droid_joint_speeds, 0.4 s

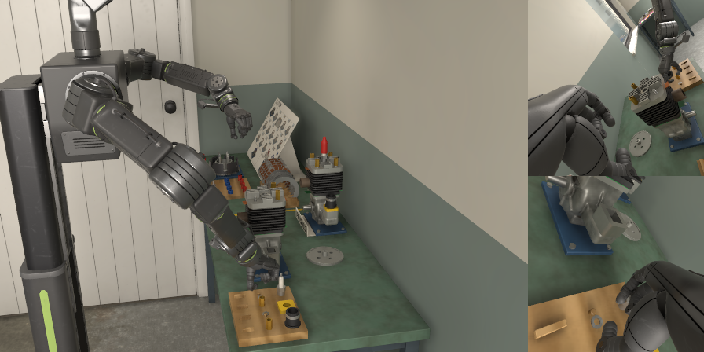R joints 67 55 -122 101 4 -21 77, 429 -213 53, -1 0 -100, 82 57 0, 14, tips 14 21 90, 14 58 91, 5 37 62, -8 34 56, -18 33 50. L joints 79 80 -94 114 129 -37 -61, 447 227 314, 12 -29 -95, -35 88 -31, 18, tips 14 -18 90, 14 -60 91, 5 -36 62, -8 -34 55, -18 -32 50. Torso joints 856. Base. Camera 230 -1392 776, 17 93 -34, 98 -18 -2

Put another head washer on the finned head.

[0.00, 0.00, 0.00, 0.00, 0.00, 0.00, 0.00, 0.83, 0.000, 0.000, 0.000, 0.000, 0.000, 0.000, 0.000, 0.000, 0.000, 0.000, 0.000, 0.000, 0.000, 0.000, 0.000, 0.00, 0.00, 0.00, 0.00, 0.00, 0.00, 0.00, 0.77, 0.000, 0.000, 0.000, 0.000, 0.000, 0.000, 0.000, 0.000, 0.000, 0.000, 0.000, 0.000, 0.000, 0.000, 0.000, 0.000, 0.000, 0.000, 0.000]
